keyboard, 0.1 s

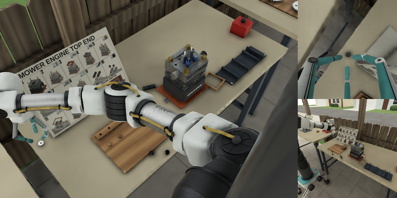R -439 956 568, 0 100 -1, 64 0 77, 35, tips 0 -24 200, 21 12 200, -21 12 199. Base. Camera 1024, 0 79 62, 100 0 0

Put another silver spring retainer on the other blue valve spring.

> d1 w1
